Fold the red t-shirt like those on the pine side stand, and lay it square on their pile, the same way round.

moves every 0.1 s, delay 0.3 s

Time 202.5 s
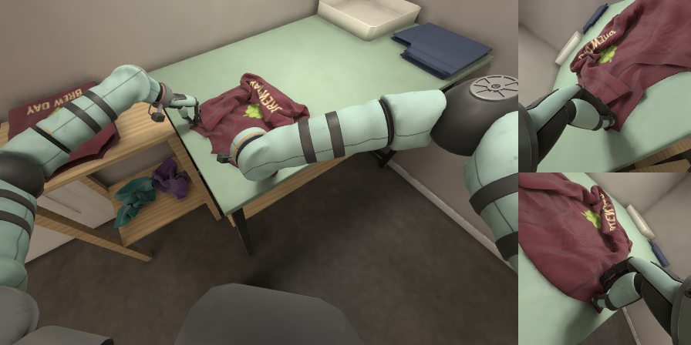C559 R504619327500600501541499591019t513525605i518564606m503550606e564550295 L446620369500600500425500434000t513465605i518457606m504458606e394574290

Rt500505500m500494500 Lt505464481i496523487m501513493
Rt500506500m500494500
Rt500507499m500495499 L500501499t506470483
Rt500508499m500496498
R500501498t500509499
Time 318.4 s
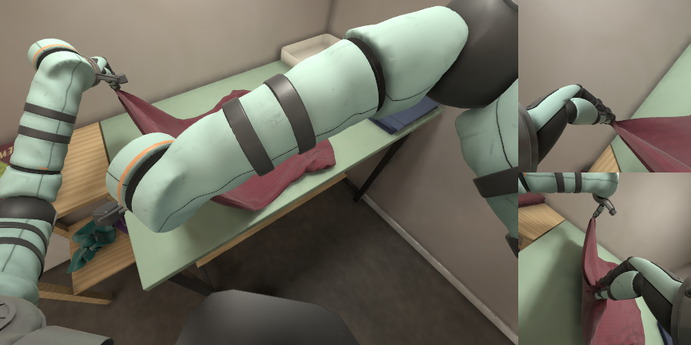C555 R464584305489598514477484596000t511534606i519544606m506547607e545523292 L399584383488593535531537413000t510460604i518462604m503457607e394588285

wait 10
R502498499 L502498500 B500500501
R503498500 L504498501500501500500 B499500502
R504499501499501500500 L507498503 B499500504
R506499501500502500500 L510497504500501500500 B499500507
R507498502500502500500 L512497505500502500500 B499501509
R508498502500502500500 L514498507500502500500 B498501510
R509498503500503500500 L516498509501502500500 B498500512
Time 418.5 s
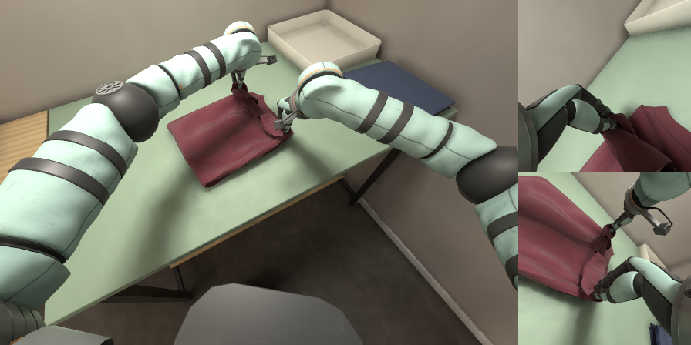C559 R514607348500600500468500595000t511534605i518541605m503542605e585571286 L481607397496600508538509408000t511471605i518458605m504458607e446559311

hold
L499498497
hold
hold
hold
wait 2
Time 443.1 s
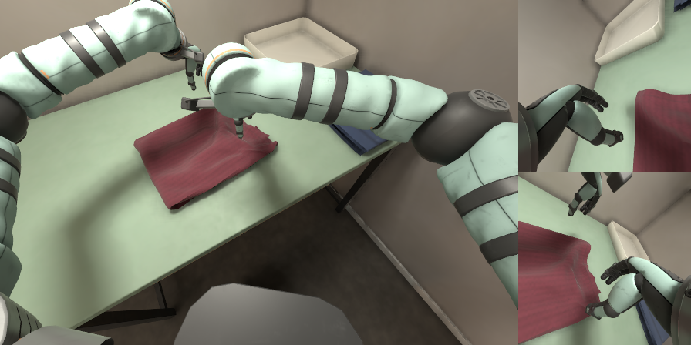C558 R490590337492600502518500598049t513508604i518570606m503570605e564554296 L456590381492600502482501402049t513491604i518430605m503430605e406550304

hold
hold
hold
hold
hold
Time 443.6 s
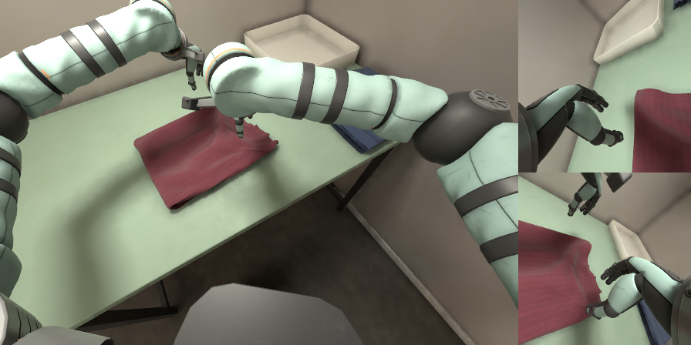C559 R488591336491600501517501598049t513508604i518570606m503570605e560554293 L455591380491600502482500402049t513491604i518430605m503430605e403550301

hold
L501498498
R501498500500503499500 L503498498500503499500
R504498502500506498500 L507498500500506498500
R505499504500508498500 L510499501500507498500
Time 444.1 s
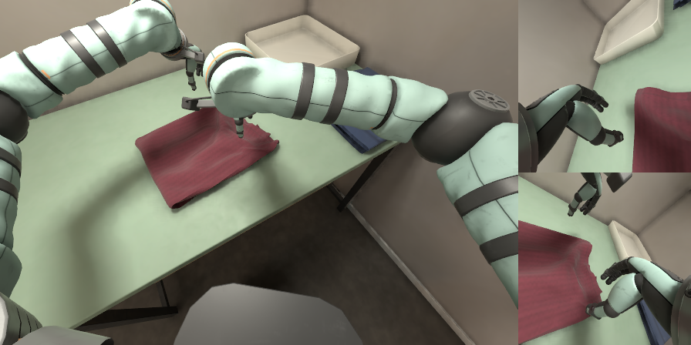C559 R489591336491600501518500598049t513508604i518570606m503570605e561554294 L455591380491600502482500402049t513491604i518430605m503430605e403550301

R506500505500509498500 L512500500499508498500
R506501505500510498500 L512501500499509497500
R505502504499511498500 L511502501500510497500
R505503504499512497500 L511502501500511498500
R505504504499512497500 L510503500499511498500
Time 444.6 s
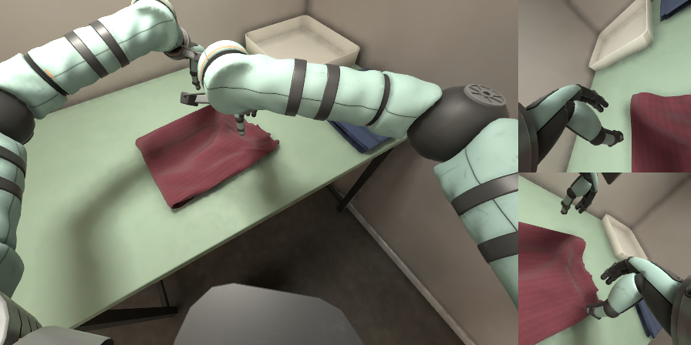C559 R491591339495600502529500596049t513508604i518570606m503570605e558552294 L459591381494600502472500404049t513491604i518430605m503430605e405551302

R504505503500512498500 L509505500499512498500
R504505503500513499500 L507506500499512498500
R503506501500513500500 L505506499500512499500
R502507500500512500500 L504507499500511500500
R501509499500512500500 L502509498500511500500
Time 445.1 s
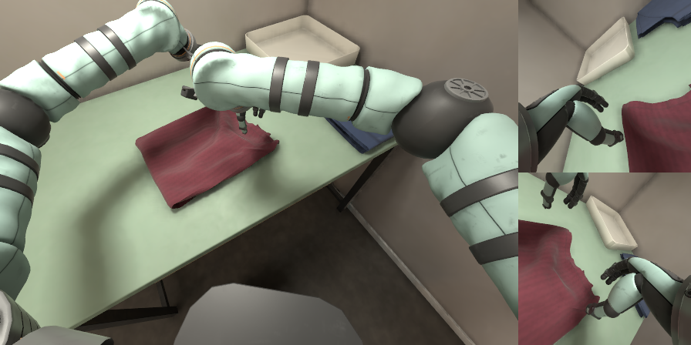C559 R493594342499600501550500587049t513508604i518570606m503570605e552550294 L465594382499600501452500412049t513491604i518430605m503430605e408555303

R501511498500511500500 L501512498500511500500
R500513498500510500500 L501513499500510500500
R501514498500510500500 L500514499500508500500
R501513498500508500500 L501513498500507500500
R501511498500507500500 L501511498500506500500
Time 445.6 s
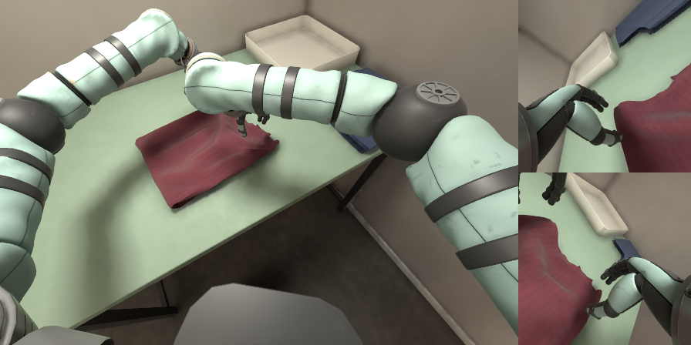C559 R494600343500600500569500573049t513508604i518570606m503570605e545551293 L466600382500600500434500425049t513491604i518430605m503430605e410560304

R501505498 L501505498501504500500
R501500498
hold
hold
R501501499 L500502499
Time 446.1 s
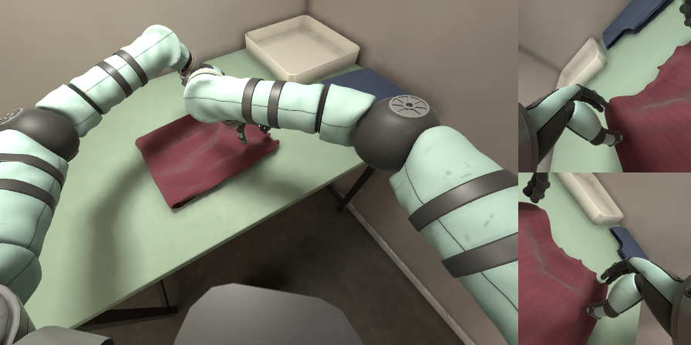C559 R494607342500600500579500562049t513508604i518570606m503570605e541554292 L466607382500600500425500434049t513491604i518430605m503430605e411564304

R501505499 L500505498
R501508499 L501507498499500500500
R501508499501500500500 L501508498
R502509498 L501509497
R502509498 L501509497500499501500
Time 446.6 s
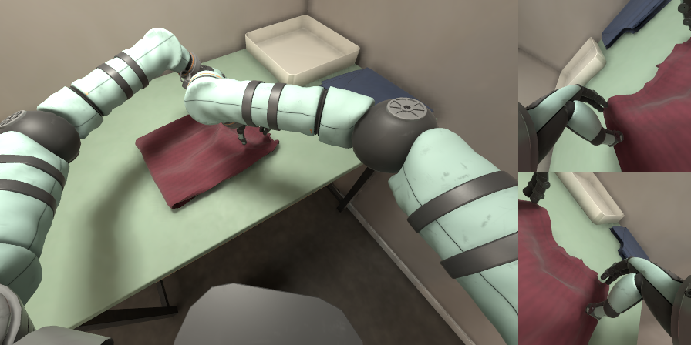C559 R494608343500600500578500562049t513508604i518570606m503570605e541555292 L466608382500600501425501434049t513491604i518430605m503430605e411565304

R501507499 L501507498
R501505499 L501505498
R501503498 L501503498
hold
hold
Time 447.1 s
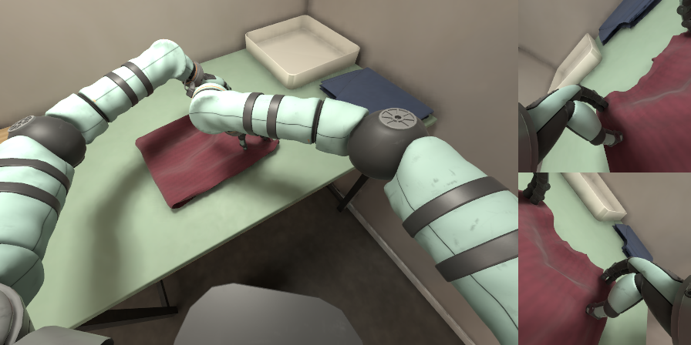C559 R494614343500600500578500562049t513508604i518570606m503570605e540558291 L466614381500600499425499434049t513491604i518430605m503430605e412568303

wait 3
L500499498
R501500498
L501499499
R501500499 L501500499
R501500499
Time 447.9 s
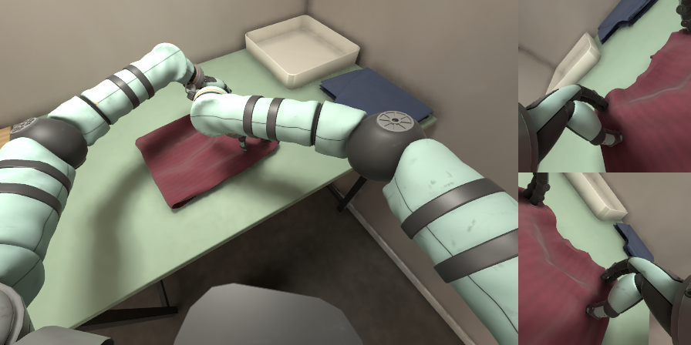C559 R494615343500600500578500562049t513508604i518570606m503570605e540559291 L466615381500600499425499434049t513491604i517430605m503430605e412568303

R501501498 L501499498
R501501498 L501499498
R501500499 L500500498
R501500499
R501500498 L501499499
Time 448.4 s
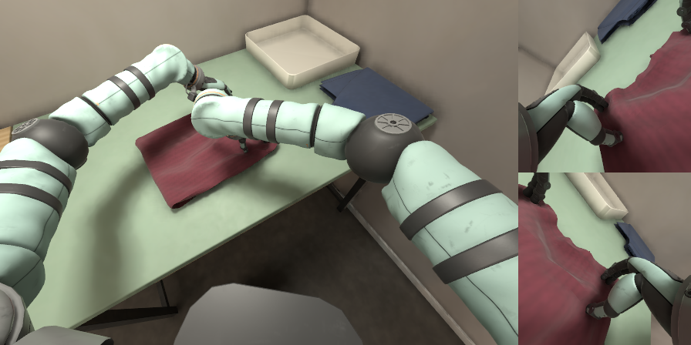C559 R494617343500600500578500562049t513508604i518570606m503570605e540560291 L466616381500600499425499434049t513491604i517430605m503430605e412569303

R501501498 L501500499
hold
R501500499
R501500499 L501499498i501500500
R501500498 L501500498
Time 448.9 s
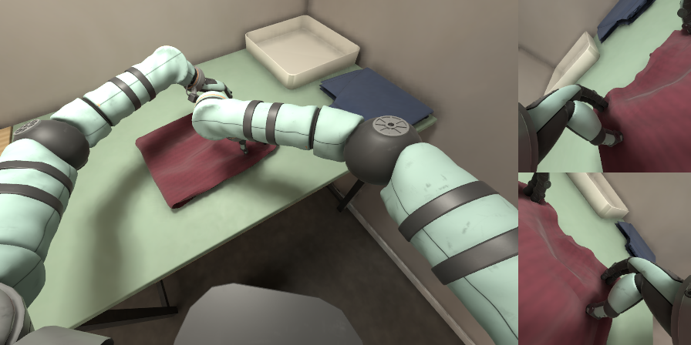C559 R494618343500600500578500562049t513508604i518570606m503570605e540561291 L466617381500600499425499434049t513491604i517430605m503430605e412569303

L501500499
hold
hold
hold
hold
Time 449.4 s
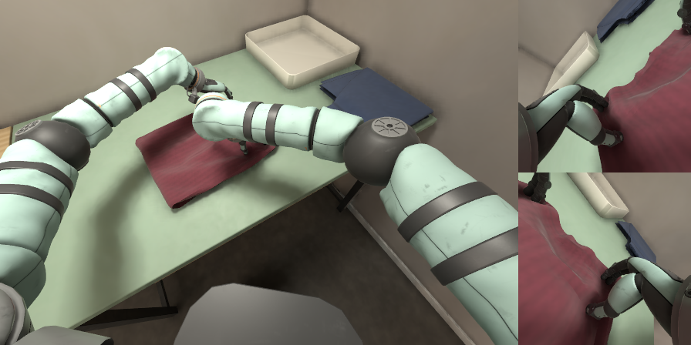C559 R494618343500600500578500562049t513508604i518570606m503570605e540561291 L466617381500600499425499434049t513491604i518430605m503430605e413570303

hold
Li499500500
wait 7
R501500499 L500499498i501499500
L500500498
R501500498 L501500499
L501500499
R501500499 L501501499
R501501499
Li500501500
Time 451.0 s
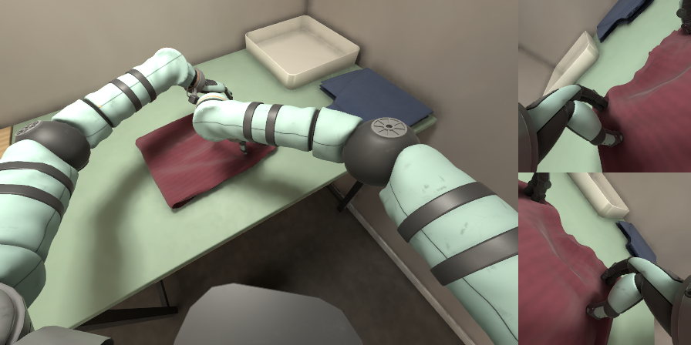C559 R494619343500600500578500562049t513508604i518570606m503570605e539561291 L466618381500600500425499434049t513491604i518429605m503429605e413570303

L500501498t500501500
R501501499i499500499
L501501499
Rt500500501
hold
L500502499t500500501
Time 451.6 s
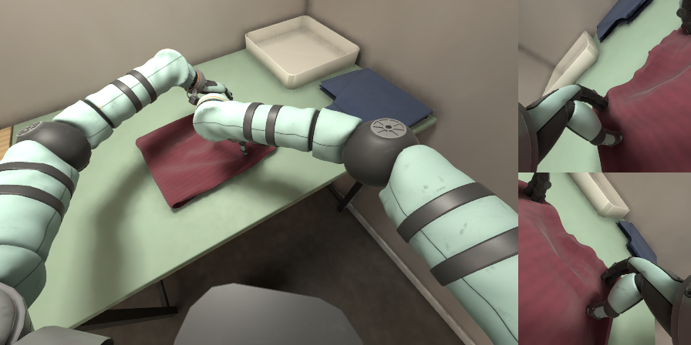C559 R494619343500600500578500562049t513508604i518570605m503570605e539562291 L466618381500600500425500434049t513491604i518430605m503430605e413570303

hold
Ri500500501
R501502499t500499500i500498501
Rt500504499i500495500m500498500
R501501499t501509499i500493500m500497500 Lt500499499i500503500m500501500
Rt501512498i500491499m500495499 Lt501494499i500506500m500503500
Rt501509499 Lt501489499i500509500m500505500
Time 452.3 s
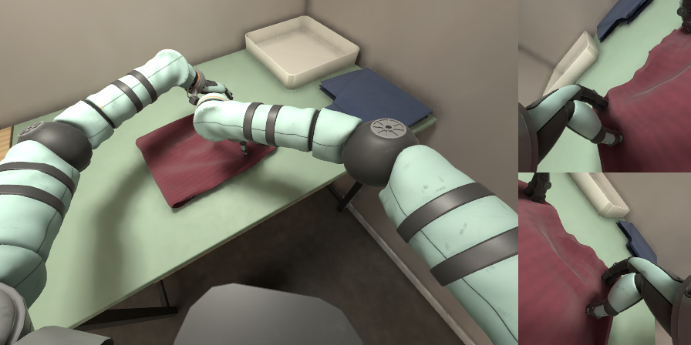C559 R494619343500600500578500562049t513509605i517570605m503570605e539562291 L466618382500600500425500434049t512491605i518430605m503430605e413570304

Rt500506500m500496500 Lt501491499
Rt500503500 L500502498t500495500m500505500
Rt500501500i500499500 Lt500499500m500504500
Rt500505500i500497500m500497500 Lt500496499i500507499m500505499
Rt501516497i500490498m500494499 Lt501484497i500513498m500508499
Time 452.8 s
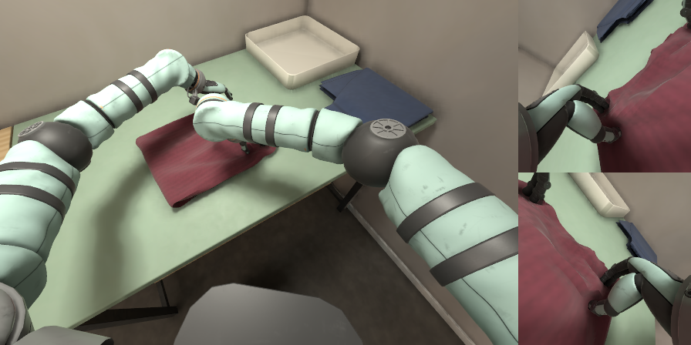C559 R494619343500600500578500562036t513514604i517562605m504565604e539562291 L466618382500600500425500434038t513485604i518435605m503433605e413570304

Rt502527493i500483496m500491498 Lt502473492i499520495m500511497
Rt503531489i500481494m500489497 Lt502472490i499521494m500512497
R502501499t503524491i500484495m500490498 L500502499t502478491i499517494m500511497
Ri500486495m500491498 Li500515495m500509498
R501501499t502516493i499485495 Lt502482492
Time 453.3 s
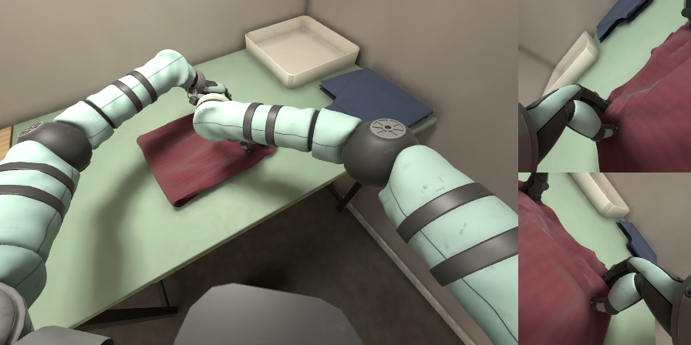C559 R494619343500600500578500562019t513525603i517554603m504559604e539562291 L466619382500600500425500434016t514473602i518446604m503442604e413570304

Rt502517492i499484494m500493498 L500502498t502481491i500516494m501507498
Rt502519491i499483493m500492498 Lt502480491i499517494m501508498
Lt502479490i498517493m500509498
Rt502521490i497483493m501492497 L500503498t502478490i497517493
Rm501491497 Lt502477489i496518493m500510497
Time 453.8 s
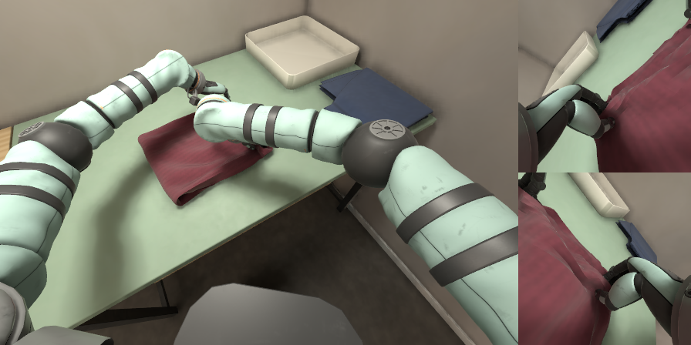C559 R494620343500600501578500562003t514534601i518550604m503551603e539562291 L466619382500600500425500434005t514467601i519450604m503449603e413571304

Rt502522489 Li496518492
Rt502523489i492486494m500491497 Lt502475488m501510496
Rt502524489 Li496518492m501510496
Rt502524488i492485493m500490496 Lt503474487i498519491
R500500499t502525488 L499502499m500510496
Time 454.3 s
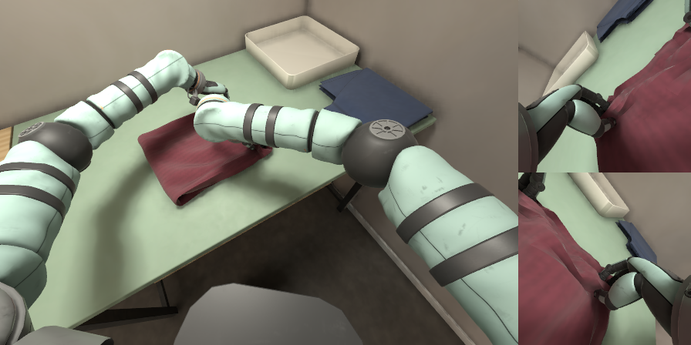C559 R494619343500600501578500562002t515533602i525546603m504549604e539562291 L466619382500600500425500434004t514469602i520453605m503451604e413571304

R500497499i494482492 L499499499m500511496
R500492499i501480491 L498495499i499520491
R501489499t504525487m501491496 L499491499t503473487
R501486498i499479490m501490496 L499488498500501500500m500510495
R501484498 L499486498i499520490m500510495
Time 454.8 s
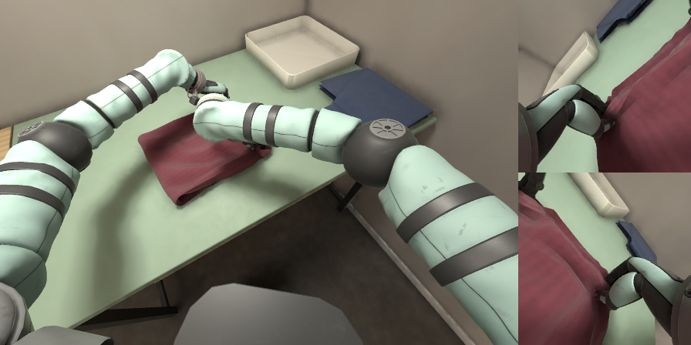C559 R494619343500600500578500562001t512534602i514548604m503547604e539562291 L466618381500600500425500434004t513469603i517452605m504452604e413570304

R500484498499501500500t503526486 L500484498t504471486i499521490
R500483498 L500484498m501511495
R500483497500500500500t503527486 L499484497
R500483497i498479490 L498483497t504471485i499522489
R499482498m500490495 L498483497
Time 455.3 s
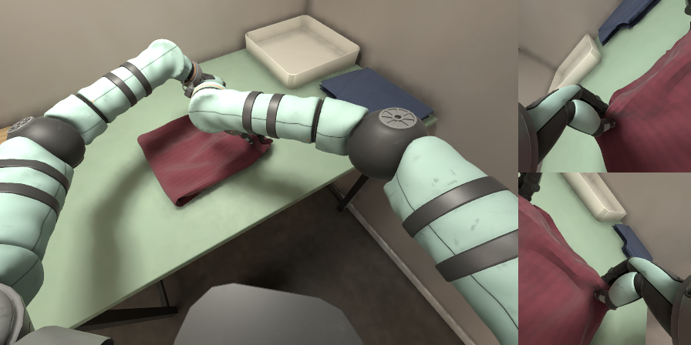C559 R494612343500600500579500562001t514533603i518547605m505547605e540557291 L466612381500600500425500434003t513469603i517453605m503453605e411567303

R499483497 L498482497500499500500
R498483496500499500500t503528485m499490495 L497482496m499511494
R498483496i499479489 L497484495t503470484
R498484496 L497484496
R497485496m501490495e497486498 L497484496
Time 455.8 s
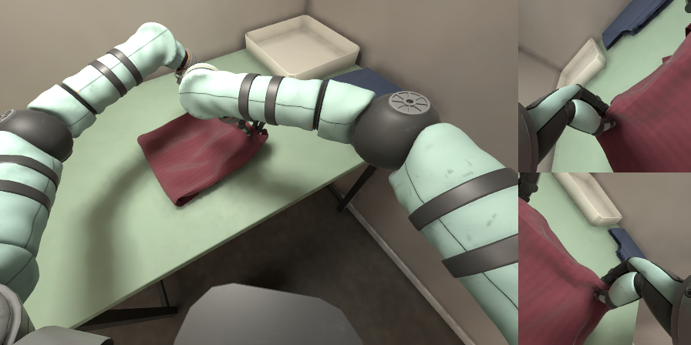C559 R493603342500600500579500562001t514532603i517546605m505546605e540552292 L464604380500600500425500434003t514469604i518453605m505453605e409563303

R497486496e495485498 L497485496500499500500
R498486496500499500500e497486498 L497486496
R498488496e497489498 L498488496
R498489496e496491498 L498489496
R499492497e498495498 L499491497
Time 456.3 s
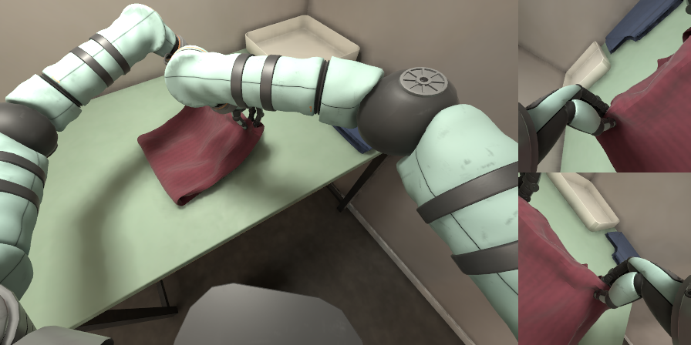C559 R491595341500600500578500562001t514532603i517546605m503546605e539544292 L462596378500600500426500433003t513469604i518453605m504453605e406559302

L500495498
hold
hold
hold
hold
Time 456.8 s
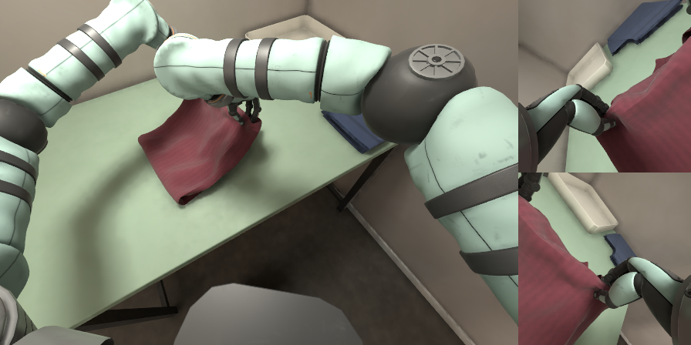C559 R489591340500600500578500563001t514532603i517546605m503546605e538539291 L461592377500600499426500433003t513469604i518453605m504453605e405557302

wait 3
R501494497 L500494498
R500490496 L499490497500499500500
R499488496 L499487496
R499487496e496492498 L498486496
R499486496500499500500e497485496 L497485496501499500500
R499484496e496488497 L498484495
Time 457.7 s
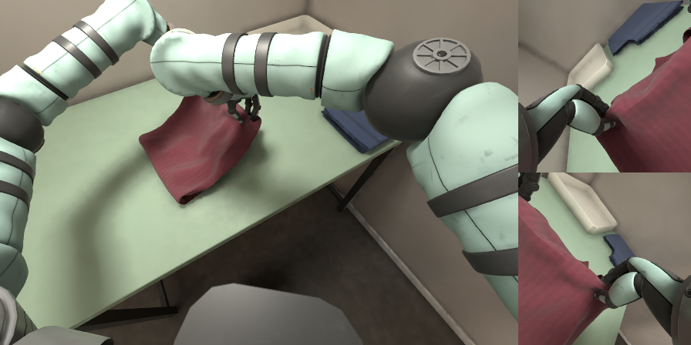C559 R489589339500600500578500563001t514532603i517546605m503546605e538538291 L460589377500600499426499432003t513469604i518453605m504453605e404556301

R498483496500499501500e498492498 L497483495500499500500
R498483496500499501500 L497482495500499500500
R499482496500498500500 L497481494500499500500
R499481496t503529485e496486495 L496481494500498500500
R498482496500499500500e495486494 L496481494500498500500
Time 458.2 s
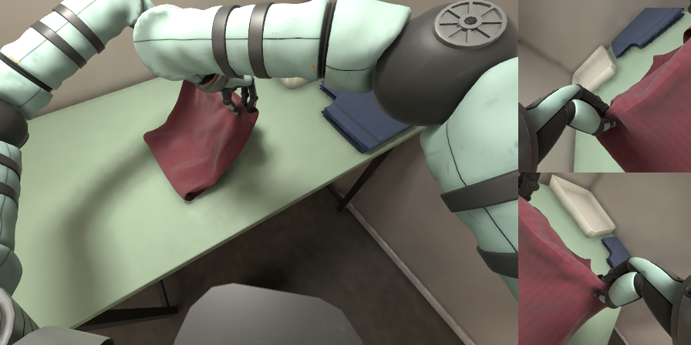C559 R488581338500600500577500564001t514532603i517546605m503545605e537531289 L458582375500600500427500431003t513469604i518453605m504453605e402552300

R498481496500498500500i499478489 L495481494500498500500
R498482497500498500500 L495482495500498500500
R498482497500498500500e499498498 L496481495500498500500
R499482497500497500500 L496482494500497500500
R499483497500497500500e501500499 L495483493500497501500
